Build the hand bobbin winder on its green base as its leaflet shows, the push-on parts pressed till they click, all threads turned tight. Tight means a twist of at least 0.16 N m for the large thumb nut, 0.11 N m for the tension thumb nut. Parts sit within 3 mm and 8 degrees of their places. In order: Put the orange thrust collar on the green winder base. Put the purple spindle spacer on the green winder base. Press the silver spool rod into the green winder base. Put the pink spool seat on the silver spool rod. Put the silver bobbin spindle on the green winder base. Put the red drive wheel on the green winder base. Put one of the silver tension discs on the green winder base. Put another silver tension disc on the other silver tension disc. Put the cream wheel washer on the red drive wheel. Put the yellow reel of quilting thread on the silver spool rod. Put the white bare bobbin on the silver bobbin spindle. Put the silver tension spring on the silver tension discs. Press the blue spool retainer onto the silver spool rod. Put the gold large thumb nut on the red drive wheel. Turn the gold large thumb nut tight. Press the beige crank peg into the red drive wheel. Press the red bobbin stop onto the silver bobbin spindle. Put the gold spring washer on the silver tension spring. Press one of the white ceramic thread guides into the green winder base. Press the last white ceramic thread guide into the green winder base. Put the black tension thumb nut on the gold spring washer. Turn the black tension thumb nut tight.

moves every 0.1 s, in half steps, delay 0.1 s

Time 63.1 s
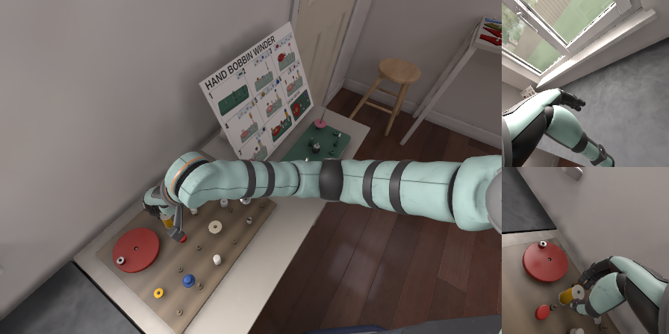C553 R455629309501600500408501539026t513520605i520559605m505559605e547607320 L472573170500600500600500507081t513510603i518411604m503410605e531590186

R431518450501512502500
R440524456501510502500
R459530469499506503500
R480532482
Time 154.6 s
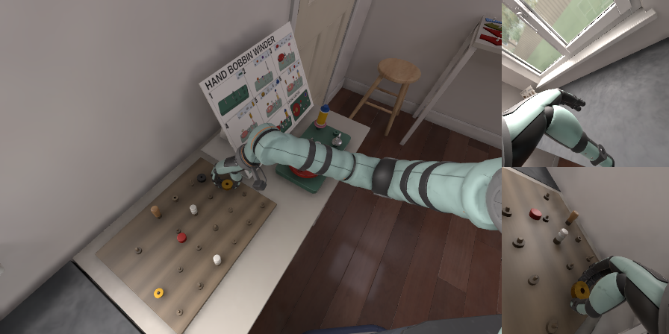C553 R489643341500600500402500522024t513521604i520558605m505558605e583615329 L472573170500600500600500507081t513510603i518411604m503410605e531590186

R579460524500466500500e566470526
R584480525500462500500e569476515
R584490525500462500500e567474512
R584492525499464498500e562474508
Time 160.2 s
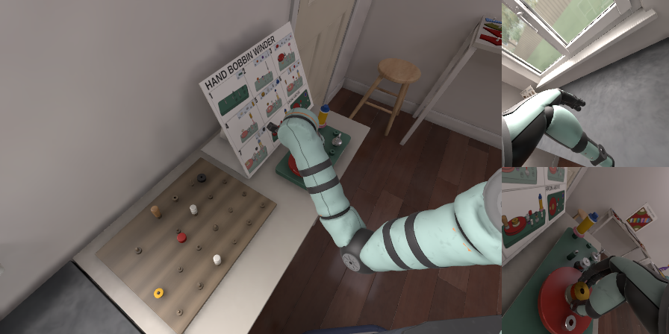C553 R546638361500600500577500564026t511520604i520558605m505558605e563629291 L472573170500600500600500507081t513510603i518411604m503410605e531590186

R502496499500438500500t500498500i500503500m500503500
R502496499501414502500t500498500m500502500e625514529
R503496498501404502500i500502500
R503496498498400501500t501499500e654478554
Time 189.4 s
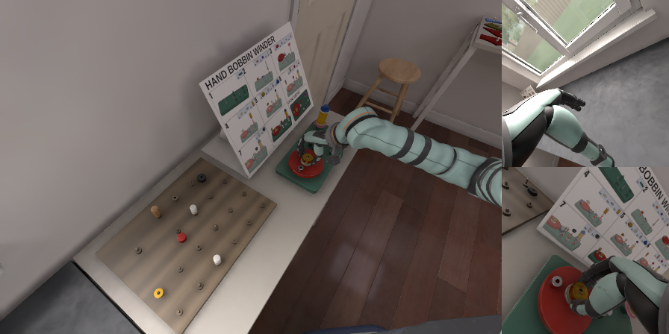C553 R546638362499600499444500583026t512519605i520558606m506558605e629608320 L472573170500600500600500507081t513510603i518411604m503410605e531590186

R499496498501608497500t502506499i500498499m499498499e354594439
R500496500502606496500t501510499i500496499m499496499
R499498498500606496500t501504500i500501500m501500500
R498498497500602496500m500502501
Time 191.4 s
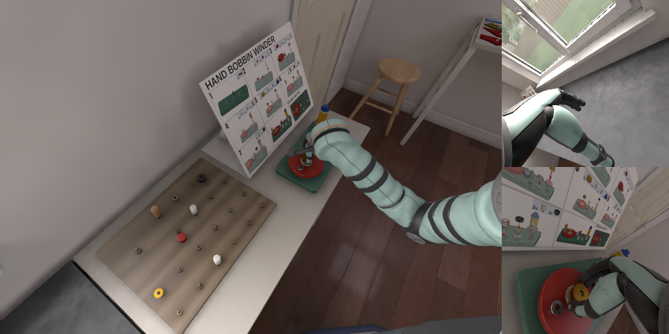C553 R545638362500600502501498600033t514517605i520562606m506562605e607625308 L472573170500600500600500507081t513510603i518411604m503410605e531590186

R502496496498400501500t499501500
R502496496498400501500t499500500
R502494499499400503500e562420538
R503494501499400503500
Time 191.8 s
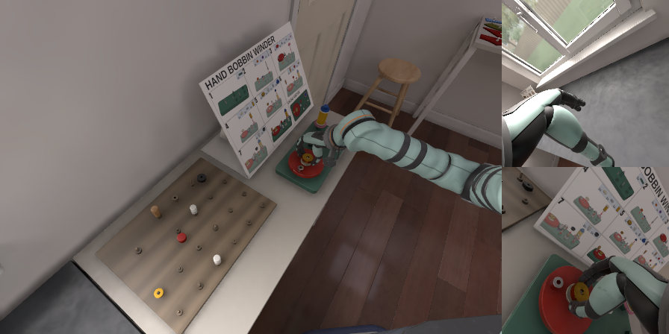C553 R545639361502600500432501573032t513517604i520562606m506562605e630607321 L472573170500600500600500507081t513510603i518411604m503410605e531590186

R503496501498400504500e517432546
R503496501498400504500e493454543
R502494499499402503500
R500494500498402501500e455482547
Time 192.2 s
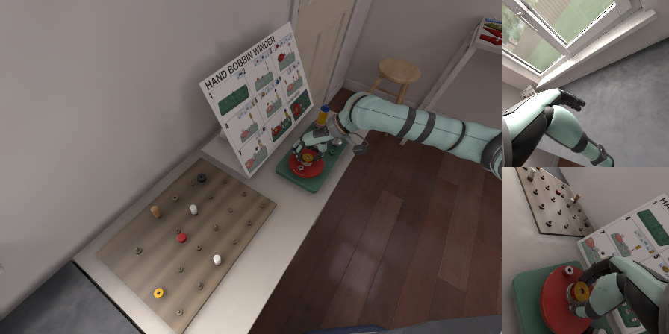C553 R546639361501600500400501506033t512517604i520562606m506562605e634592330 L472573170500600500600500507081t513510603i518411604m503410605e531590186

R500494500498400501500
R499494498498400501500
R501494497500400500500
R502494499500400500500
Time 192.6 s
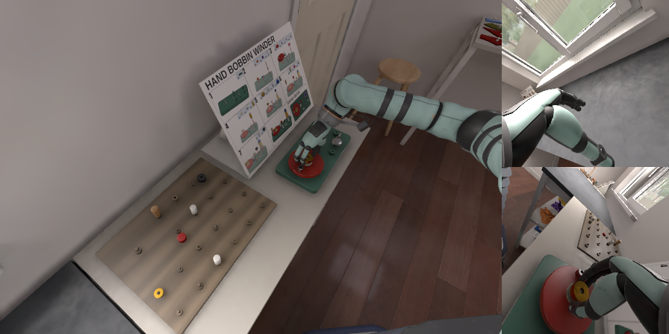C553 R546639361500600500423500436033t512517604i520562606m506562605e623588340 L472573170500600500600500507081t513510603i518411604m503410605e531590186

R502494499500400500500
R500494500500406500500
R500494500500424500500
R502494499500446500500
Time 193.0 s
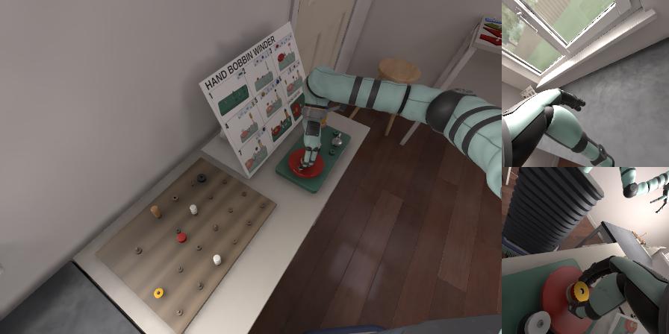C553 R546638362500600500487500401033t512517604i520562606m506562605e607583349 L472573170500600500600500507081t513510603i518411604m503410605e531590186

R503494498502472499500
hold
hold
hold
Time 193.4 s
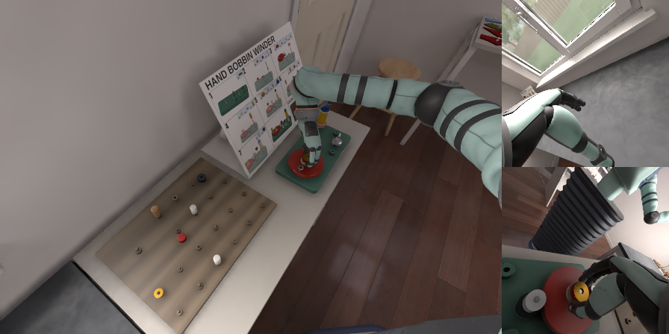C553 R546638362500600500512500401033t512517604i520562606m506562605e602580350 L472573170500600500600500507081t513510603i518411604m503410605e531590186

hold
R501498497500502500500i500498499
R501498497500504500500t500504500i500495499m500496500
R502496499500508500500i500496500
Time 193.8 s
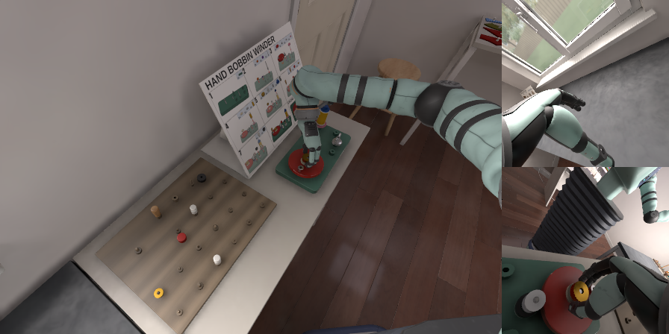C553 R545638362500600500511500401032t512517604i520560605m506562605e602581350 L472573170500600500600500507081t513510603i518411604m503410605e531590186

R502496499500516500500t500504500i500501500m500496500
R503496498500530500500t501502500i500499500m499500500
R503496498500550500500t501509498i499495499m499497499e533520485
R502496499501574502500t502516495i499491498m499493497
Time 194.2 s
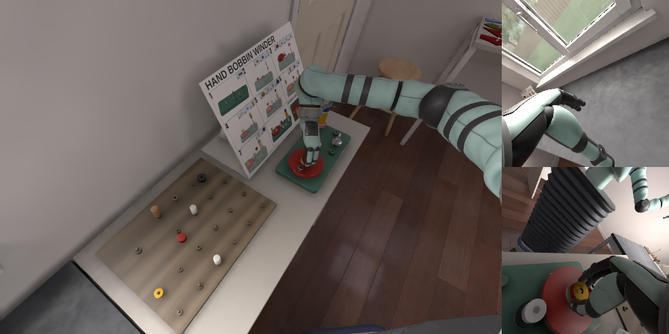C553 R546638362501600500493500400027t512520604i520560605m505559605e604581350 L472573170500600500600500507081t513510603i518411604m503410605e531590186

R501498497501592502500t502518495i499491498m500492497
R502496496498600501500t503519494i499490497m500493497
R502496496499604503500t503521493i498489497m500493498
R502498496501604502500t504522492i498489497m500492497
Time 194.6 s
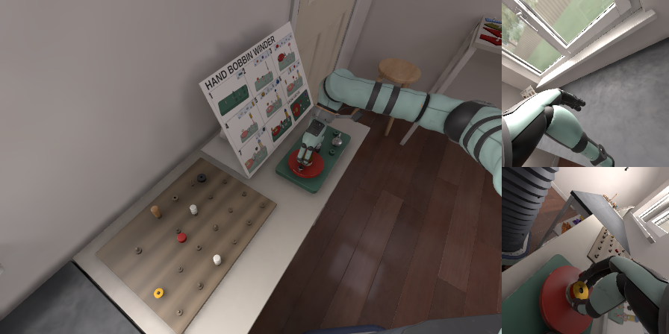C553 R546638362501600500429500429023t511522604i520558605m505557604e619587343 L473573170500600500600500507081t513510603i518411604m503410605e531590186

R502496496501602502500e563518449
R501496497501602502500t504520493m500493498
R501496497501604502500t504518494i499490497m500494498e539518456
R500496496501602502500t503516495i499492498m500495499
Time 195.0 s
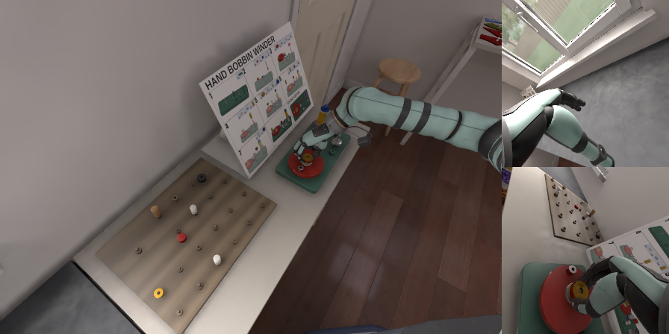C553 R546638362501600500400501501022t512523604i520558605m505557604e633589333 L472573170500600500600500507081t513510603i518411604m503410605e531590186

R498496497501602502500t503514496i499493498m500496499e498556457
R498496497501602502500t503512497i498494499m500497499
R498496497501600502500t503511497i499495499m500498499e456578463
R497496499501584502500t503510498i499495499
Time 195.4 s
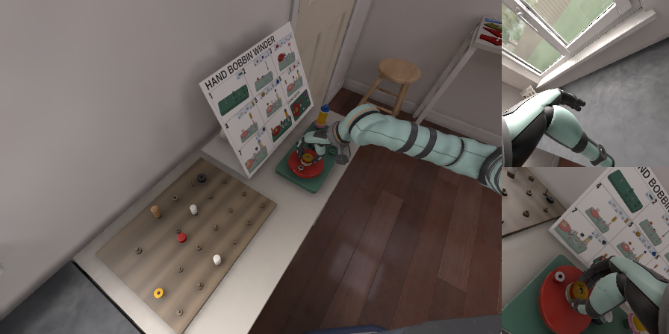C553 R546638361500600499430500571023t511522604i520558605m505557604e634600324 L473573170500600500600500507081t513510603i518411604m503410605e531590186

R497496499502562499500t503511497
R499496498502534499500t504516496i499494498m500497499
R499496498502512499500t504518495i499493498m500496499
Rt505520494i499493498m500495499
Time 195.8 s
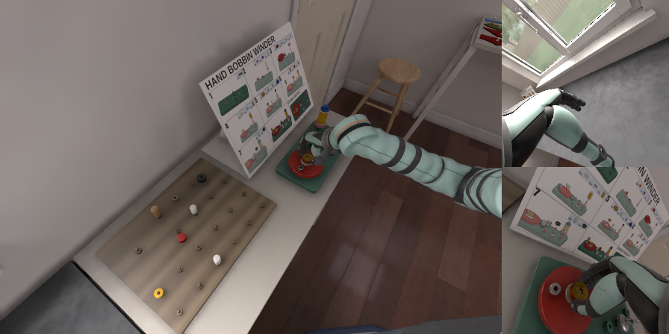C553 R546638361499600500462500593023t511521604i520557605m505557604e625611319 L472573170500600500600500507081t513510603i518411604m503410605e531590186

Ri499492498
Rt506526491i498487497m500491497
Rt506530488i498485496m500488496
Rt506531487i498485495
Ri498485495
R497496499500500500500t507531487
Rm499489495
hold
R497496499500500500500
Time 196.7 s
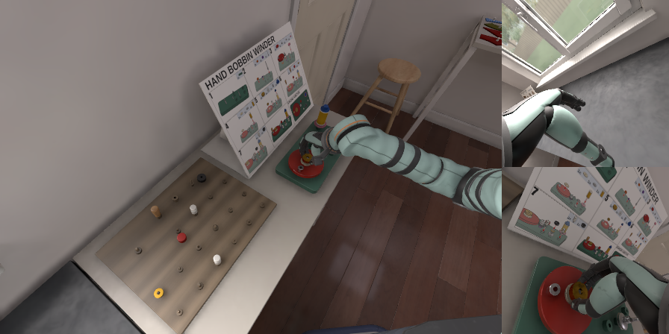C553 R546638361499600500463499593022t511522604i520556605m505555605e625612319 L472573170500600500600500507081t513510603i518411604m503410605e531590186

R499496498500504500500
R499496498500516500500
R497496499501530497500
R497496499501538497500
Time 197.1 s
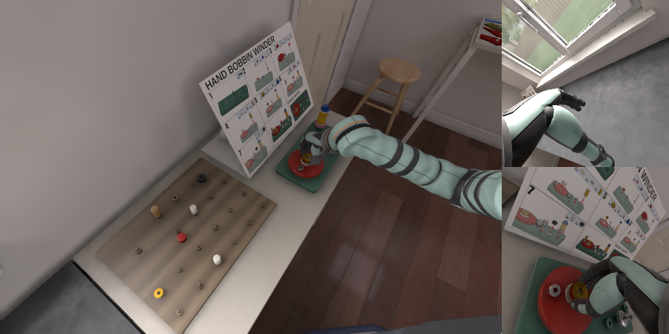C553 R546638361499600500469500595022t511522604i520556605m505555604e623613318 L472573170500600500600500507081t513510603i518411604m503410605e531590186

R497496499500544500500
R497496499500546500500
R497496499500544500500
R497496499500540500500e431530473
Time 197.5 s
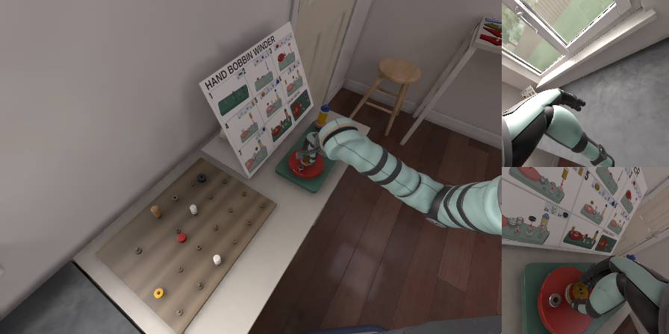C553 R546638361499600500501500600022t511522604i520556605m504555604e611622312 L472573170500600500600500507081t513510603i518411604m503410605e531590186

R498496501501536497500
R497496499501532497500
R497496499500528500500
R498496501500520500500
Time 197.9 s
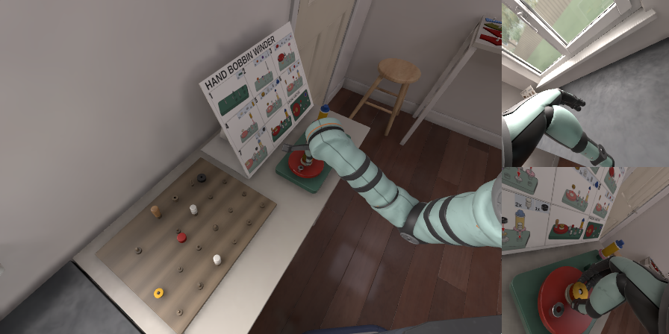C553 R546638361499600500529500596022t510522604i520556605m504555604e597628305 L472573170500600500600500507081t513510603i518411604m503410605e531590186

R498496501501514497500t508531487i498485495m500489496
R497496499501508497500
R498496501500502500500
hold
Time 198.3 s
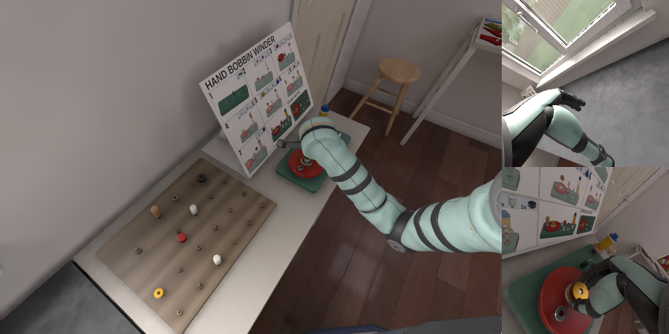C553 R546638361500600500541500591022t510522604i520556605m504556605e591630302 L472573170500600500600500507081t513510603i518411604m503410605e531590186

hold
R502498499500500500500t509531487i497484495
hold
hold
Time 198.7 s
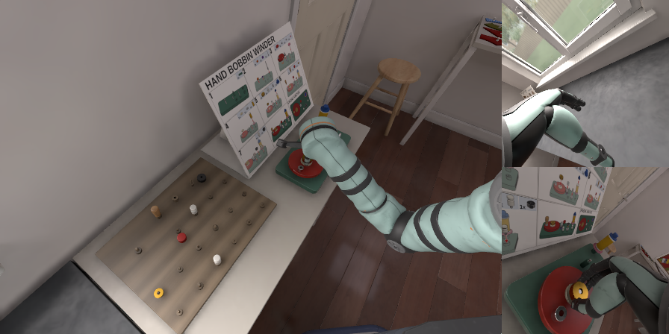C553 R546638361499600500541500591022t512522604i520557605m504555604e591630302 L472573170500600500600500507081t513510603i518411604m503410605e531590186

hold
R502498499500500500500
hold
hold
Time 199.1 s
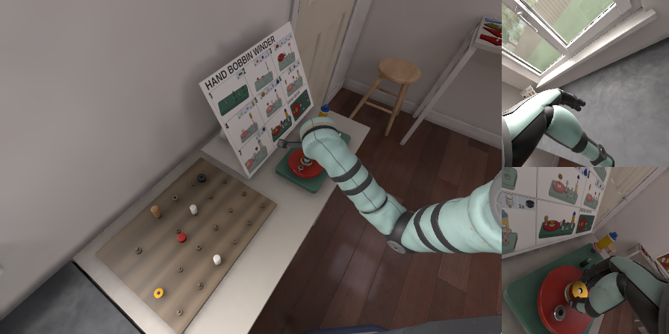C553 R546638361499600500541500591022t515522604i519557605m504555604e591630302 L472573170500600500600500507081t513510603i518411604m503410605e531590186

Rt503531486i499483494m501491496
Rt502523492i499488496m501494498
Rt500507498i499496499m500498499
Rt500499500i499501500m499500500
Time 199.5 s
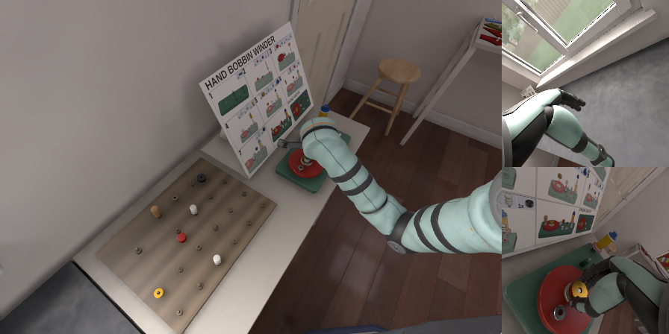C553 R546638361499600500542500591022t515522604i520557605m505555604e591630302 L472573170500600500600500507081t513510603i518411604m503410605e531590186

Rt500499500i499501500m499501500
Rt500499500i500502500m500502500
Rt501499500i500502500m500503500
Rt500496500i500504500m500505500
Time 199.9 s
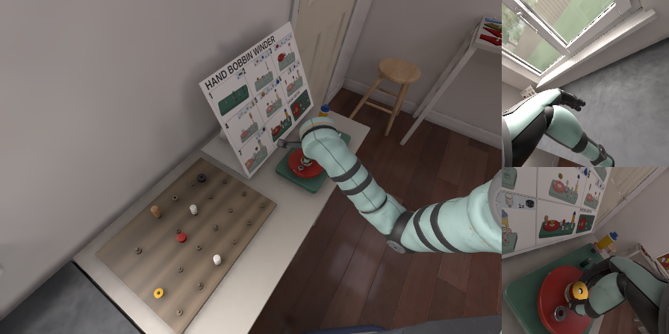C553 R546638361499600500541500591027t514519604i519560605m504557605e591630302 L472573170500600500600500507081t513510603i518411604m503410605e531590186

Rt499496500i501502500m501505500
Rt499498500m501503500
Rt499500500
Rt499501500
hold
Rm500500501
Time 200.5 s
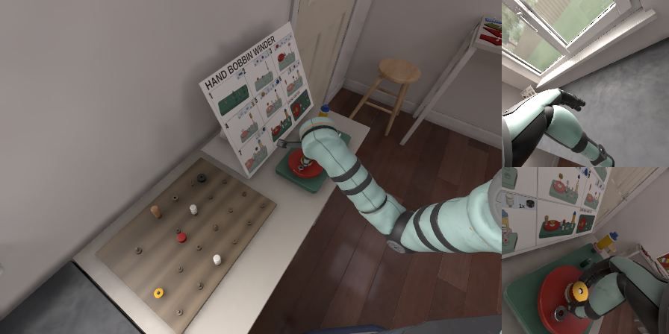C553 R546638361499600500541500591033t513516604i520562605m505562605e591630302 L472573170500600500600500507081t513510603i518411604m503410605e531590186

R502496499
Ri500499500
R500496500t500506500i500494500m500494500
R498494501t500511500i500489500m500489500
R497494499t500509498i500496499m500495498
Rt502519494i499493497m500493496
Rt504529488i498488495m500488493
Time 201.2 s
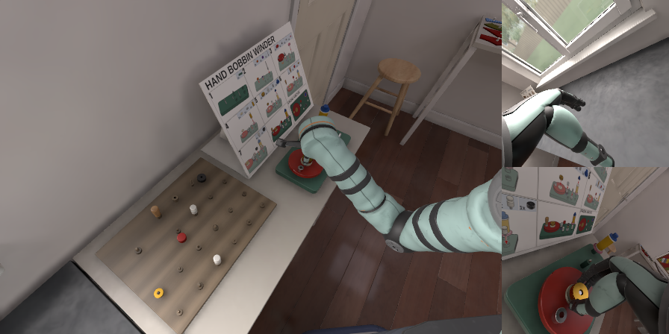C553 R546638362500600500541500591025t512520605i520557606m505557606e590630302 L472573170500600500600500507081t513510603i518411604m503410605e531590186

Rt504530488i498487496m500486494
Rt505530488i498485496m499485494
R503494501500502500500
R503494501500512500500
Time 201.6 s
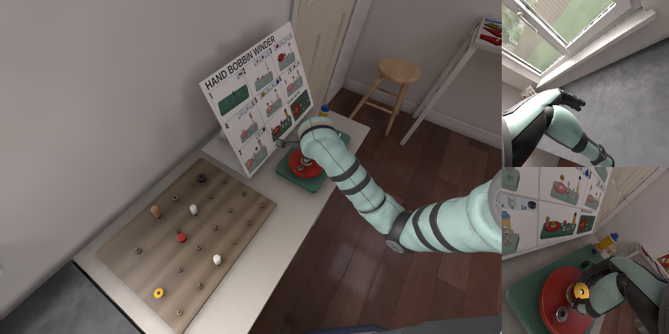C553 R545638361500600500541500591022t512522604i520556605m505557605e590630302 L472573170500600500600500507081t513510603i518411604m503410605e531590186

R502496499500526500500t505531487
R502496499502536499500
R502494499502542499500
R502496499500546500500
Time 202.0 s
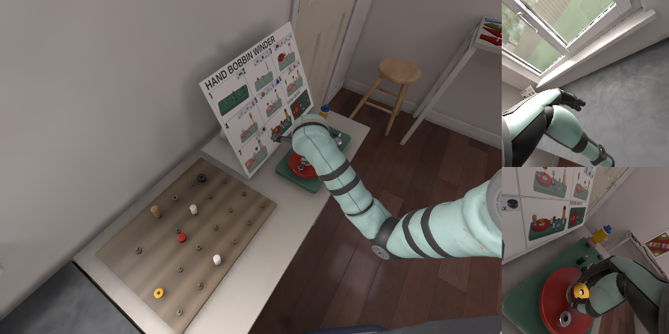C553 R546638361500600500559500580022t512521604i520555605m504556605e582630298 L472573170500600500600500507081t513510603i518411604m503410605e531590186

R502496499500546500500e413488474
R502494499502544499500
R501496497502540499500e431480485
R502496499500534500500
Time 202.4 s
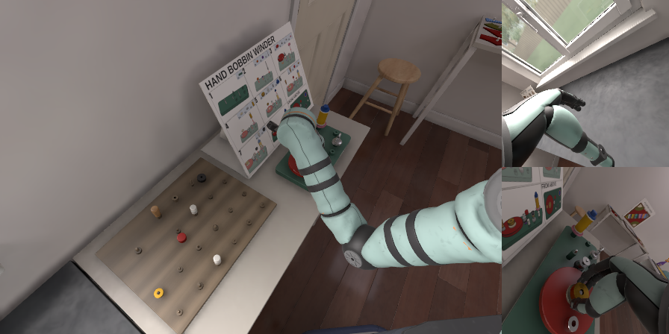C553 R546638362499600500583500556022t512522604i520556605m504556605e565628293 L472573170500600500600500507081t513510603i518411604m503410605e531590186

R502494499500530500500e447480492
R502494499502526499500
R501496497500518500500
R501496497500510500500
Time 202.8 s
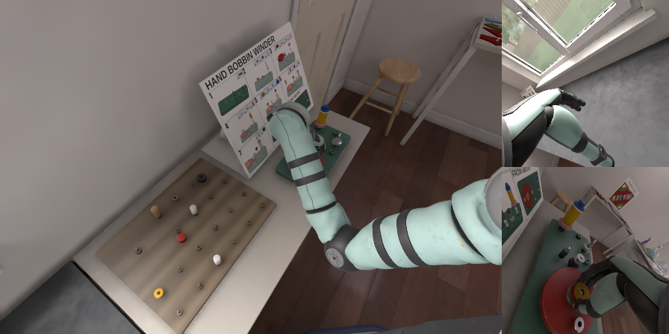C553 R545638362500600501593500538022t509522604i521555605m504557605e554625290 L472573170500600500600500507081t513510603i518411604m503410605e531590186

Rt509530487
R502494496500502500500
hold
R502496499
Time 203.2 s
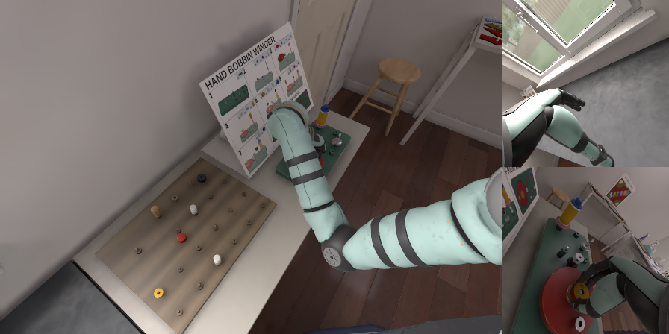C553 R545638361500600500594500535022t510522604i521556605m504557605e552624290 L472573170500600500600500507081t513510603i518411604m503410605e531590186

Rt509530487i497485494
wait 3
R503494498
hold
hold
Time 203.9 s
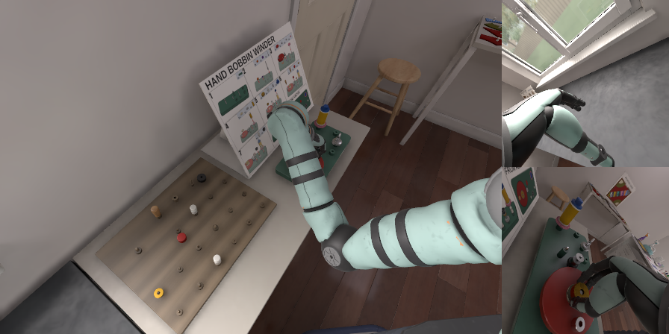C553 R545638362500600500594500535021t514522604i521555605m504557605e552624290 L472573170500600500600500507081t513510603i518411604m503410605e531590186

Rt503522493i497490497m500489496
Rt501507498i499497499m500497499
Rt500499500i500501500m500501500
Rt500499500m500501500
Rt501499500i500502500m500502500
Rt501499500i500502500m500502500
Rt500496500i500505500m500504500
Rm501502500
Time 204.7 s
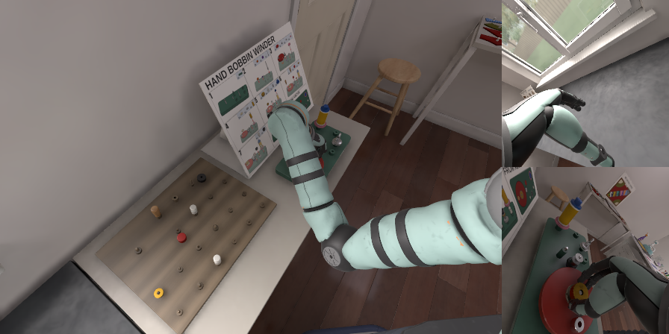C553 R546638362500600500594500535028t514519604i521558605m504560605e552624290 L472573170500600500600500507081t513510603i518411604m503410605e531590186

Rt499498500i499502500
Rt499500500
hold
hold
R502496496500496500500e495498496
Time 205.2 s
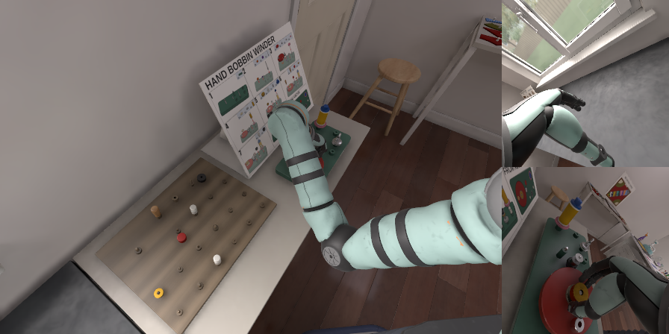C553 R546638362500600500594500535033t513516604i520562605m505562605e552624290 L472573170500600500600500507081t513510603i518411604m503410605e531590186

R502496496500490500500e499502491
R502498499500476500500e518510492
R502498499500460500500
R502496499500438500500
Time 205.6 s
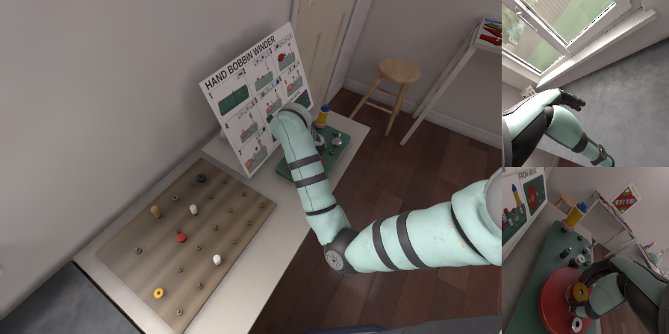C553 R546638362500600500588500547033t513516604i520562605m505562605e553625289 L472573170500600500600500507081t513510603i518411604m503410605e531590186

R504496500501420502500e605534509
R503496498501414502500e625528520
R503498498500412500500
R502498499498412501500e631502538
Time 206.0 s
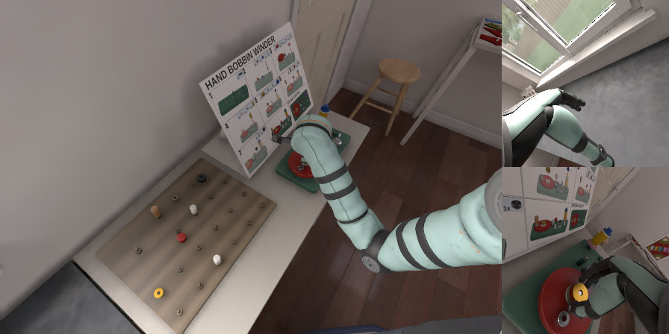C553 R546638362501600501546499589033t513516604i520562605m505562605e575631291 L472573170500600500600500507081t513510603i518411604m503410605e531590186

R502496499499412503500e638486550
R503496498499412503500e643466558
R503496498498416501500
R503496498498430501500
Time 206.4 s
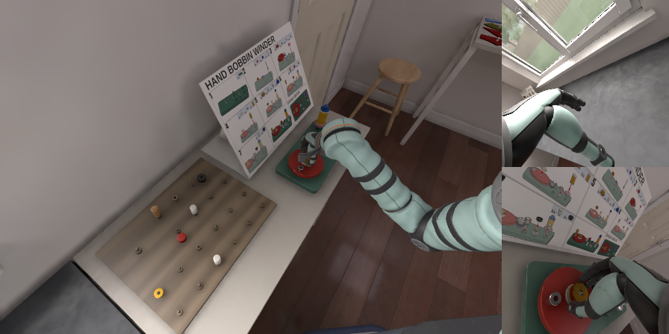C553 R546638362501600501481499598033t513516604i520562605m505562605e604628302 L472573170500600500600500507081t513510603i518411604m503410605e531590186

R502496499498448504500
R502496499498470504500
hold
hold
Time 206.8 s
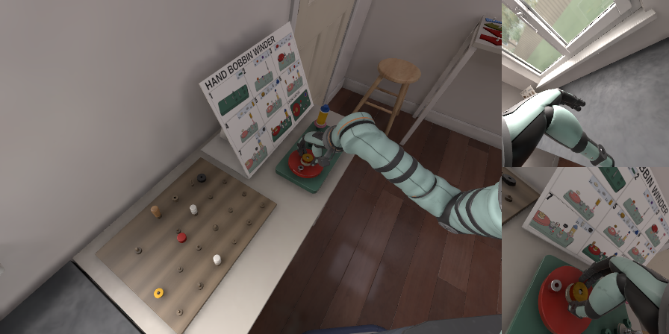C553 R546638361500600500450500586033t513516604i520562605m505562605e619621309 L472573170500600500600500507081t513510603i518411604m503410605e531590186

R502496499t500503500i500498500m500497500
Rt500509500i500492500m500491500
Rt500503499i500498500m500498499
R502496499500502500500t501512497i499496499m500495498
